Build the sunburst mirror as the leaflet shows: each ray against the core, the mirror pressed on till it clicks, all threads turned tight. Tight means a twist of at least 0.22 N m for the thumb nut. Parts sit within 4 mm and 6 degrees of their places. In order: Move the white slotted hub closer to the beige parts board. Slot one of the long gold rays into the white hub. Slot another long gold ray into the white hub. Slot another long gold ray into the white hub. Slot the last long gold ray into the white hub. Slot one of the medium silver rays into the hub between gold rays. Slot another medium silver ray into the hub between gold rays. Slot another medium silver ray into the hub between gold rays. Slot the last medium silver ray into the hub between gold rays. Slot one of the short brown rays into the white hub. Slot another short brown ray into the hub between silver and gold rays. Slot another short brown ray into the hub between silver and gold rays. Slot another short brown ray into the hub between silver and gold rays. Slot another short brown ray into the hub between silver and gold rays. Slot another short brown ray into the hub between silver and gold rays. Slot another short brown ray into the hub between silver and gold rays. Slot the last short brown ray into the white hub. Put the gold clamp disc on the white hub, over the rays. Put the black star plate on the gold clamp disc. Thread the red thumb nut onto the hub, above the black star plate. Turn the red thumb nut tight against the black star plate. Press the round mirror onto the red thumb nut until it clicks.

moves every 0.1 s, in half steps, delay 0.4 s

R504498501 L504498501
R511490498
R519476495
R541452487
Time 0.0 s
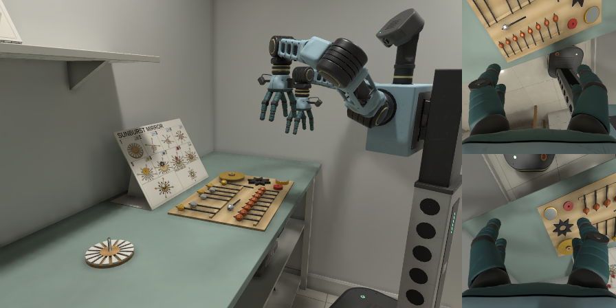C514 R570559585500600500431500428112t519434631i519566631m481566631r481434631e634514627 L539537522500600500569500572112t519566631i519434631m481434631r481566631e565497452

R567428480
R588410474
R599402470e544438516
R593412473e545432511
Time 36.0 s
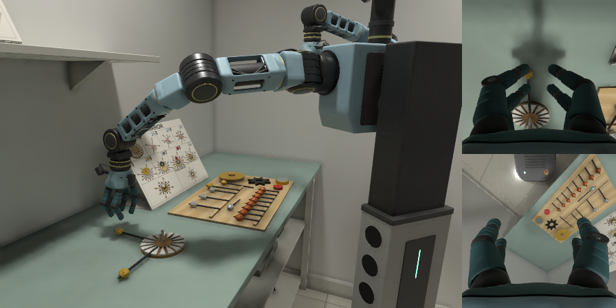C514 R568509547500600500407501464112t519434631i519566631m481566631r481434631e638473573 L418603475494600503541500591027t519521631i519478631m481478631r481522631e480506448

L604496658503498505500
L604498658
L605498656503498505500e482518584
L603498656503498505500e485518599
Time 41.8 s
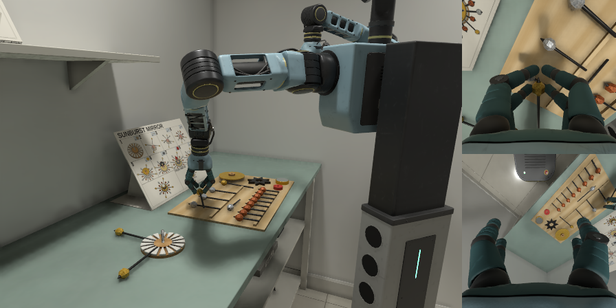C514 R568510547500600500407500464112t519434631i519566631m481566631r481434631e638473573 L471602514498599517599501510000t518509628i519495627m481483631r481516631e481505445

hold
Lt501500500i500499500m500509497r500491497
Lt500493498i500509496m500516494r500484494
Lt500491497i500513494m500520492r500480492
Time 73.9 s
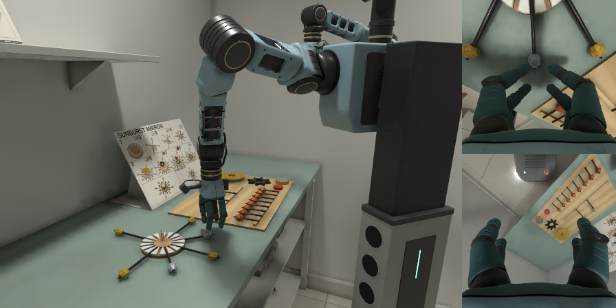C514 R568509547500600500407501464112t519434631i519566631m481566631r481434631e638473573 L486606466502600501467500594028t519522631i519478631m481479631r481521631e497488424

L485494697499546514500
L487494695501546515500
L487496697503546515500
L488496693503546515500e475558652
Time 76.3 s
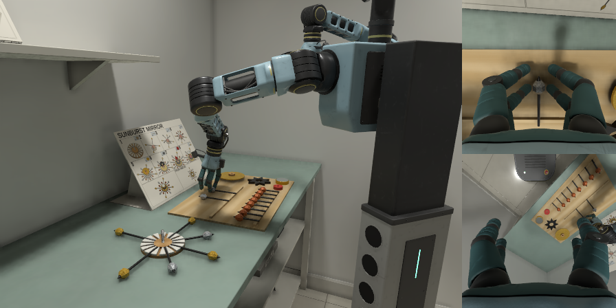C514 R568510547500600500407500464112t519434631i519566631m481566631r481434631e638473573 L476612553484599506536500593023t519520631i519480631m481481631r481520631e480520483

Lt500494497i500511495m500513494r500487495
Lt500489495i500517492m500520491r500481492
Lr500481492
Lt500496498i500508496
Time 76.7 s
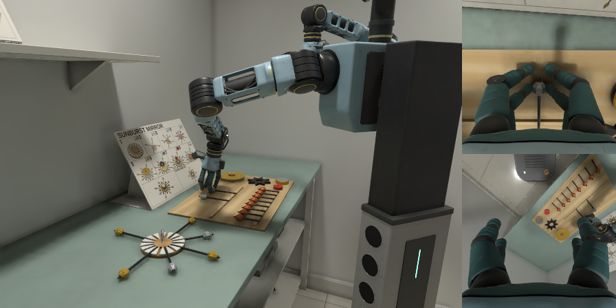C514 R568509547500600500407500464112t519434631i519566631m481566631r481434631e638473573 L476613553484598506536500593014t519515631i519485631m481483632r481518631e480520483

Lt499500500i500501500m500514495r500486495
Lt500506503i500492504m500504499r500496499
L502490498
L502478498t500503501i500496501m500507497r500493498
L501460496500502500500t500495498i500507497m500515494r500485495
L496442489500504500500t500491496i500513494m500519492r500480492
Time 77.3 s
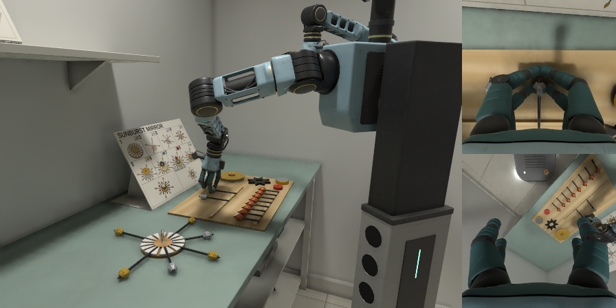C514 R568510547500600500407500464112t519434631i519566631m481566631r481434631e638473573 L476613553484598506536500593000t519508628i519496626m481484631r481517631e480520483

L486434469500510500500m500519492r500481492
L470440443500520500500t500496498i500507497
L453456414500530500500t500502501i500498501m500510496r500490496
L436474386498540500500t500506502i500492503m500504499r500497499
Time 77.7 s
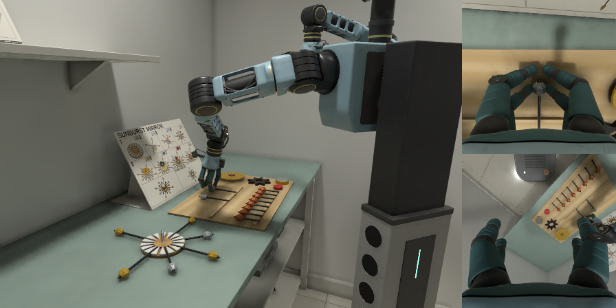C514 R568510547500600500407500464112t519434631i519566631m481566631r481434631e638473573 L476611553484598506536500593005t518512629i519491629m481484631r481518631e480519482

L426488366498546500500
L422496355498550500500t500502501i500497501m500507498r500493498
L418498350500552500500t500495498i500507497m500515494r500485495
L418498350500552500500t500491496i500513494m500520491r500480492
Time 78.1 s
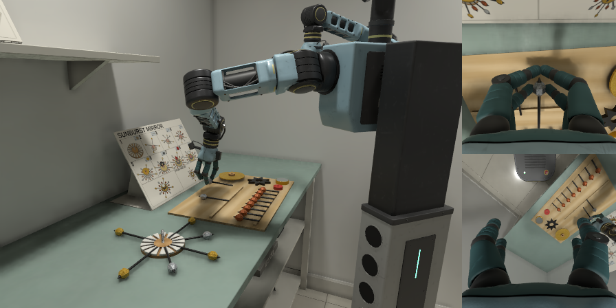C514 R568510547500600500407500464112t519434631i519566631m481566631r481434631e638473573 L472602546484598508544500590000t518509628i519496627m481484631r481517631e478514472

L417502350500552500500e527462411
L417510350500552502500t500496498i500506497m500519492e526472430
L421516357500550502500t500502501i500497501m500510496r500490496e522484447
L427520368500548502500t500507503i500491503m500504499r500496499
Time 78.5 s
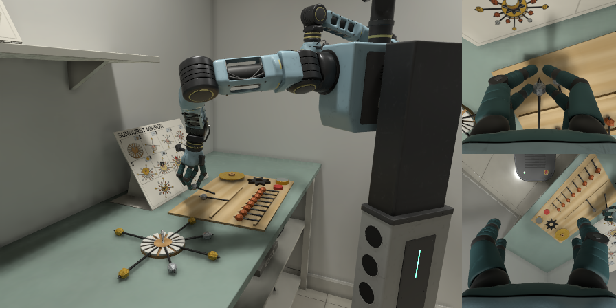C514 R568509547500600500407500464112t519434631i519566631m481566631r481434631e638473573 L459601522488599512568500573001t518510629i519493628m481484631r481517631e480505450

L440520389500540502500t500506502
L454518418498530502500t500502501i500497501m500507498r500493498
L473512448498518502500t500494498i500508497m500515494r500485494
L487506473t500490496i500514494m500519491r500480492
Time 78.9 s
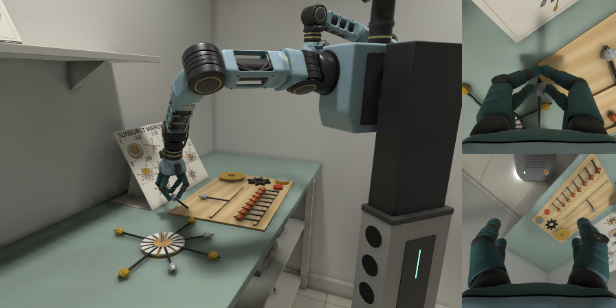C514 R568509547500600500407500464112t519434631i519566631m481566631r481434631e638473573 L447602501491599515584500554000t518509628i519496627m481484631r481517631e483501441

L496502489500504500500i500511495
Lt500496498r500481492
Lt500502501i500497501m500510497r500490497
Lt500507502i500491503m500503499r500496499
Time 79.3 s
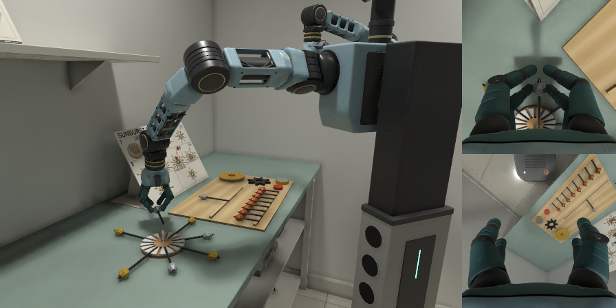C514 R568509547500600500407500464112t519434631i519566631m481566631r481434631e638473573 L439605487493599516593500538005t518512629i519491628m481484631r481518631e485500438

Lt500506502
Lt500501500i500498501m500508497r500492497
Lt500494498i500508497m500516494r500485494
Lt500491497i500513494m500520492r500481492
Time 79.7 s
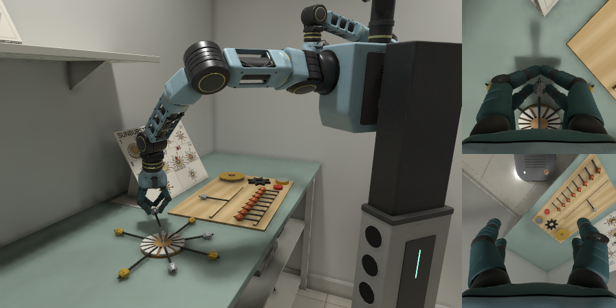C514 R568509547500600500407500464112t519434631i519566631m481566631r481434631e638473573 L438606485494599516593500536000t518509628i519496627m481485631r481517631e485501438

Lt500493497r500481492
Li500507497
Lt500501500i500499500m500512495r500488495
L505504497504502503500t500506503i500492504m500503499r500496499
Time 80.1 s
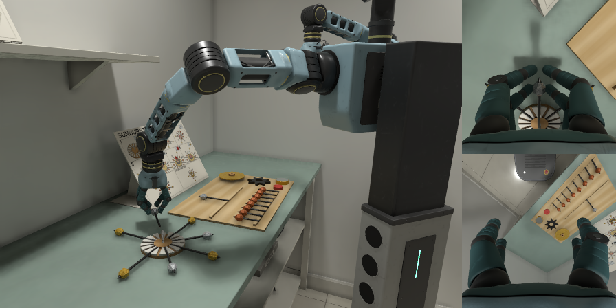C514 R568509547500600500407500464112t519434631i519566631m481566631r481434631e638473573 L438606485494599516593500536004t518512629i519491628m481484631r481517631e485501438

L509512494507502503500t500506502i500492503
L510522492507502503500t500501501i500498501m500508497r500491497
L507530495t500494498i500508496m500516494r500484494
L504534499t500491496i500513494m500520492r500480492
L502532498i500510495m500519492r500481492
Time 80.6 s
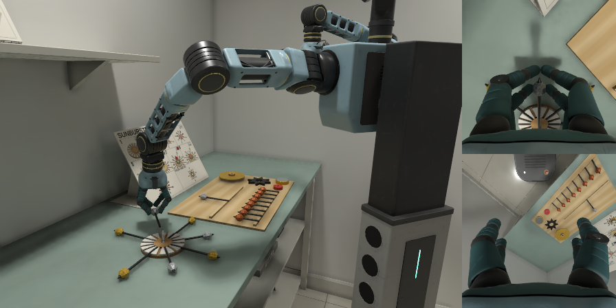C514 R568509547500600500407500464112t519434631i519566631m481566631r481434631e638473573 L438606485493598517593500536003t518511629i519492628m481484631r481518631e485501438

L503526496t500497498i500505497m500518492r500482492
L503520494t500504501i500496502m500508497r500492497
L505514493t500507503i500491504m500504499r500496499
L505508493t500506502i500492503r500496499
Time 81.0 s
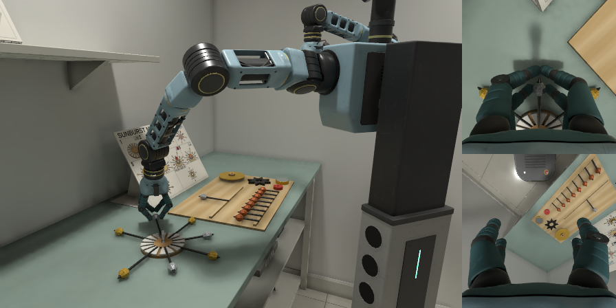C514 R568509547500600500407500464112t519434631i519566631m481566631r481434631e638473573 L439611485493598519594500535000t518508628i519496626m481485631r481517631e484502439

Lt500500501i500499500m500509497r500491497
L505500495t500494497i500508496m500515494r500485494
Lt500496498i500506497m500512495r500488495
Lt500503500i500496501m500504498r500495498
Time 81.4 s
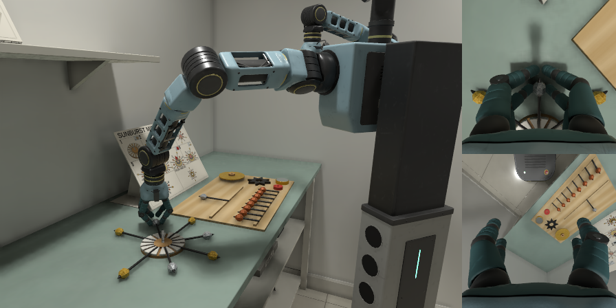C514 R568509547500600500407500464112t519434631i519566631m481566631r481434631e638473573 L439615484493598519594500535006t518513629i519491629m481484631r481518631e483503442

Lt500511503i500486504m500496500r500503500
Lt500511503i500485504m500494500r500504501
Lr500504501
hold
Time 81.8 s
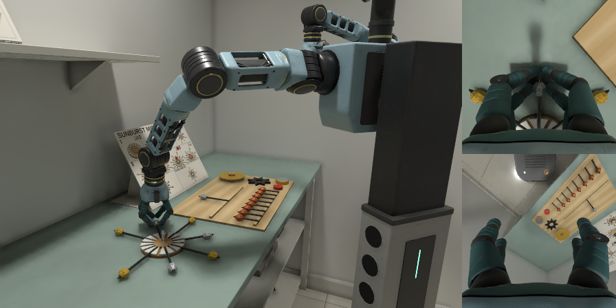C514 R568509547500600500407500464112t519434631i519566631m481566631r481434631e638473573 L439615483492598519594500535000t518510628i519495627m481484631r481517631e483503442

Lr500501500
hold
hold
L502484498
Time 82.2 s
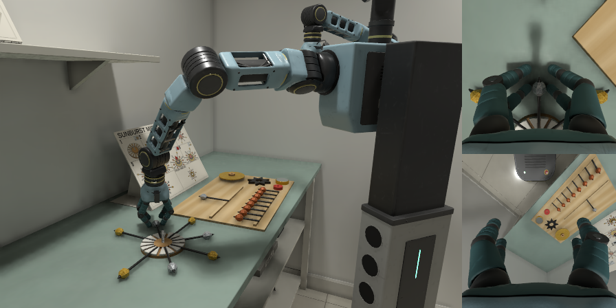C514 R568509547500600500407500464112t519434631i519566631m481566631r481434631e638473573 L439615483492598519594500535025t518521631i519480631m481479631r481521631e483503441

L504468501
L507446507500496500500
L515432519500490500500
L531428549500478500500
L550436579498464500500
L572456615498446498500
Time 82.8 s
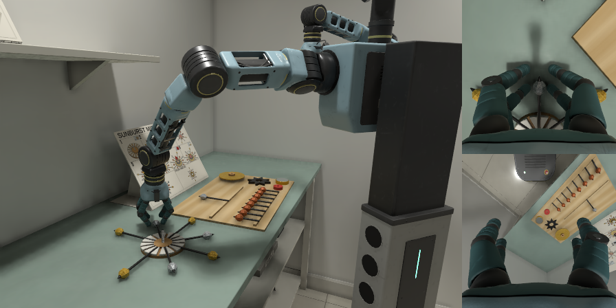C514 R568510547500600500407500464112t519434631i519566631m481566631r481434631e638473573 L439614483492598519594500535026t518522631i519479631m481478631r481521631e484502440

L587476643498432498500
L598490661498424498500
L601494668498422498500
L596498659498424498500
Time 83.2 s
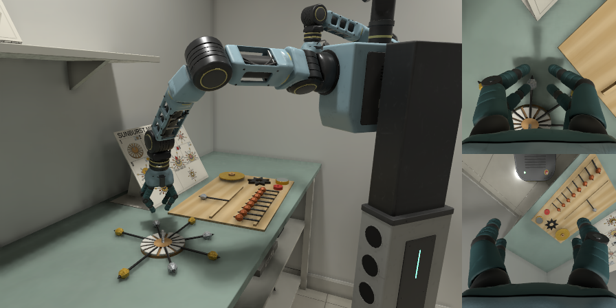C514 R568509547500600500407501464112t519434631i519566631m481566631r481434631e638473573 L443603489491598518590500544026t518522631i519479631m481478631r481521631e486498436

L585502640500432498500
L567504608500446500500
L549506574500462500500e490530573
L529504542e495514548
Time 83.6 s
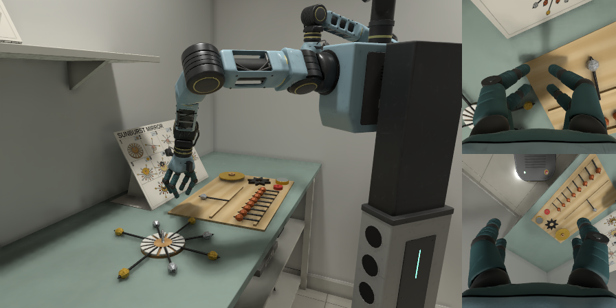C514 R568510547500600500407501464112t519434631i519566631m481566631r481434631e638473573 L457601512487598512568500574027t518522631i519479631m481478631r481522631e481502446

hold
L507500505
hold
hold
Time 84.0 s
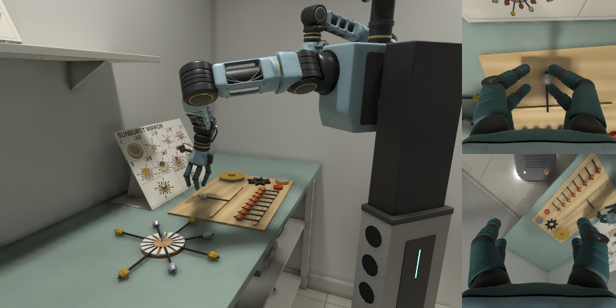C514 R568510547500600500407500464112t519434631i519566631m481566631r481434631e638473573 L468602532484599506541501591027t518522631i519479631m481478631r481522631e478511461

hold
L500514498
L500532498502498500500
L500548498
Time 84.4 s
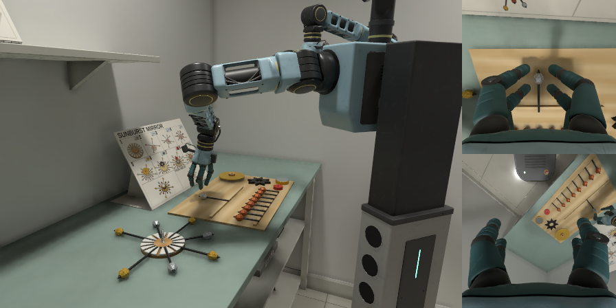C514 R568509547500600500407500464112t519434631i519566631m481566631r481434631e638473573 L470602534484599506537500593027t518522631i519479631m481478631r481522631e478511464

L500554498
L503546496
L503534496t500495500i500504500m500504500r500495500
L502520498
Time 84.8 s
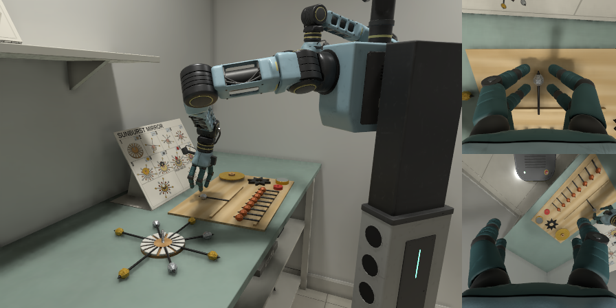C514 R568509547500600500407500464112t519434631i519566631m481566631r481434631e638473573 L469605534484599506537500593027t518522631i519479631m481478631r481522631e478512464

Lt500495500i500504500m500504500r500495500
Lt500495500i500504500m500504500r500495500
L502500498t500496500i500504500m500499500r500499500
Lt500497500i500504500m500499500
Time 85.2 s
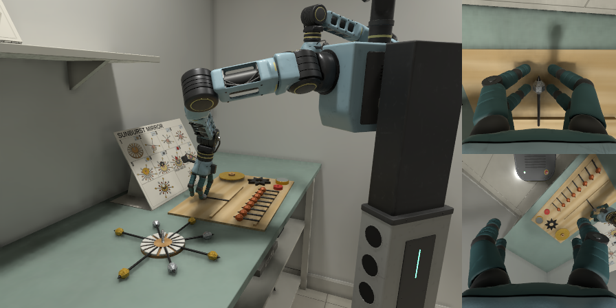C514 R568510547500600500407500464112t519434631i519566631m481566631r481434631e638473573 L469612534484599506536500593023t518519631i519481631m481480631r481520631e478514467

Lt500498499i500504499m500506499r500494498
Lt500494497i500509496m500513496r500487495
Lt500490495i500515493m500520492r500480492
L502496498t500491496i500514493m500520492r500480491
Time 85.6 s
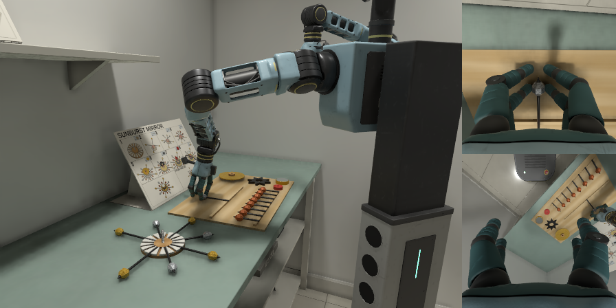C514 R568509547500600500407500464112t519434631i519566631m481566631r481434631e638473573 L469613534484599506536500593012t518514631i519485631m481481631r481517632e478515468

L502484498i500509496
L502470498t500501500i500499500m500510496r500490496
L500450492500498500500t500505502i500493503m500504499r500496499
L492436480500496500500
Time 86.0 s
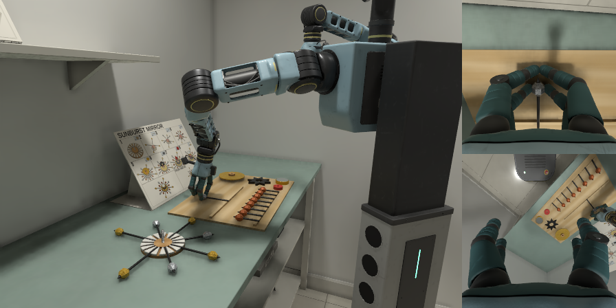C514 R568510547500600500407500464112t519434631i519566631m481566631r481434631e638473573 L469613534484599506536500593000t518507628i519495627m481483631r481515631e478515468

L478436453500490500500t500502501i500498501m500508498r500492498
L463446426498484500500t500495498i500507497m500515494r500485494
L445466392498478500500t500491496i500513494m500520492r500480491
L432482367498472500500
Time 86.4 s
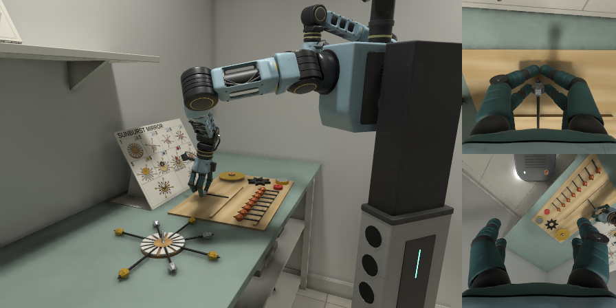C514 R568510547500600500407500464112t519434631i519566631m481566631r481434631e638473573 L469609534484599506536500593002t518510629i519492628m481482631r481516631e478514466

L423494349500468500500t500498499i500504498m500516494r500485493
L418496342500466500500t500505502i500494502m500505498r500495498e529460414
L416496340500466500500t500506502i500492502r500496498
L416496340500466500500t500504502i500494503m500505499
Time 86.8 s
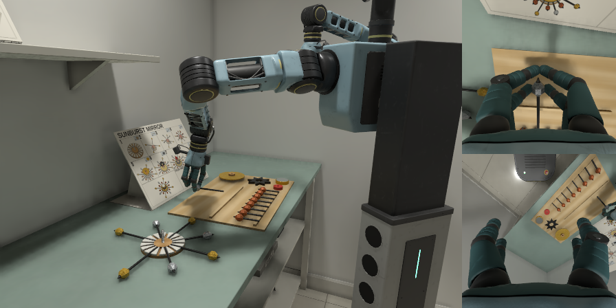C514 R568510547500600500407500464112t519434631i519566631m481566631r481434631e638473573 L463601522484599505528500596000t518507628i519495627m481482631r481515631e478508456

L418498340500464500500t500497499i500503499m500512496r500488496
L416498340498464502500t500491497i500512495m500519493r500481493
L416498340498464502500t500491496i500513494m500520492r500480492
L416500340498466502500e515498476
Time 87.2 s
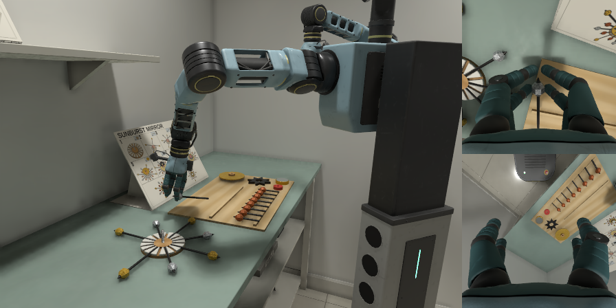C514 R568510547500600500407500464112t519434631i519566631m481566631r481434631e638473573 L450600497483599502510500600006t518511630i519490629m481482631r481516631e483501442

L416506340500466502500t500501500i500499500m500510496r500490496
L418512342500466502500t500506502i500493503m500504499r500496499
L424518351500468502500
L431522369500472502500t500501501i500498501m500508498r500492498
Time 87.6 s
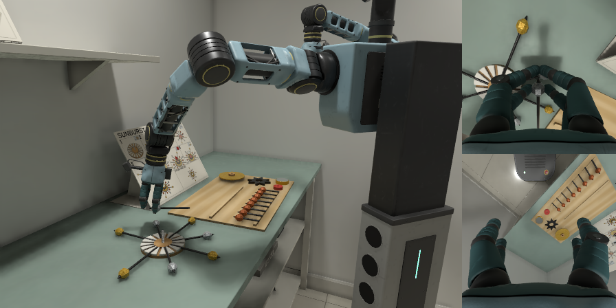C514 R568509547500600500407500464112t519434631i519566631m481566631r481434631e638473573 L436601472484599498491500600000t518507628i519495627m481483631r481515631e487496434

L448518399500478502500t500494498i500508496m500516494r500485494
L462514430498486502500t500491496i500513494m500520492r500480491
L479506459498492502500
L491502482t500498499i500504498m500516494r500485493
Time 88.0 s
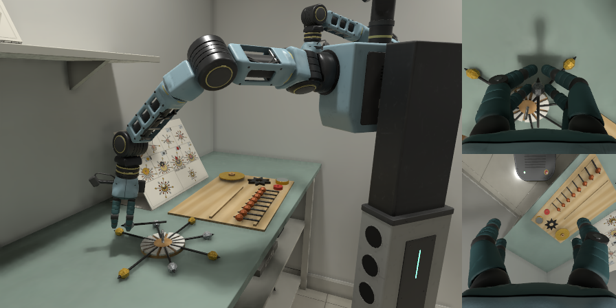C514 R568509547500600500407500464112t519434631i519566631m481566631r481434631e638473573 L423603448484599496473500596006t518511630i519489629m481482631r481516631e488498433

Lt500505502i500493502m500505498r500495498
Lt500506502i500492503m500504499r500496499
hold
Lt500497499i500503499m500512496r500488496
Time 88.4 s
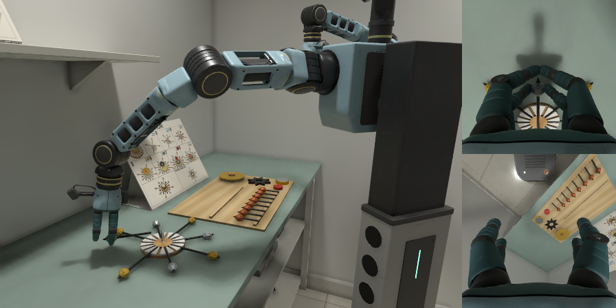C514 R568509547500600500407500464112t519434631i519566631m481566631r481434631e638473573 L417606437485599494465500594000t518507628i519495627m481482631r481515631e486503437

Lt500491496i500513494m500519492r500481491
Lt500491496i500514494m500520492r500480491
Li500509496
L504496501t500501501i500499501m500511496r500490496
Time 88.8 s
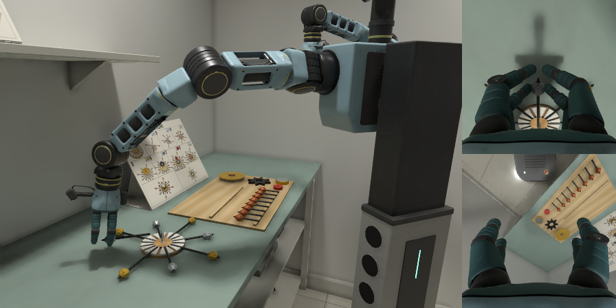C514 R568509547500600500407500464112t519434631i519566631m481566631r481434631e638473573 L417606436484599494465500593008t518512630i519488629m481482631r481516631e485503437

Lt500506503i500492503m500505499r500496499
Lt500506502
Lt500502500i500497500m500508497r500492497
Lt500494498i500508497m500515494r500485494
Lt500490496i500514494m500520492r500480491
Lt500492497
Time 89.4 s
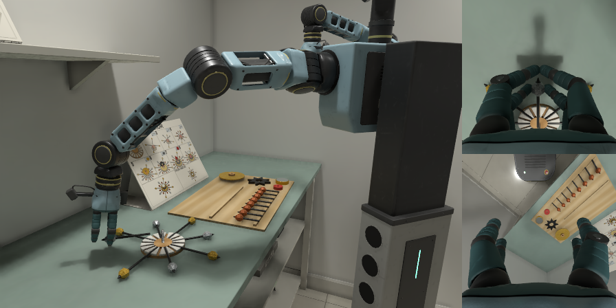C514 R568509547500600500407500464112t519434631i519566631m481566631r481434631e638473573 L417606436484599494464500593000t518509629i519493628m481482631r481515631e485503437

L506504501500500502500t500498499i500504498m500515494r500485494
L510512502499498504500t500505501i500493502m500505498r500495498
L511524504t500506502i500492503m500504499r500496499
L508532501
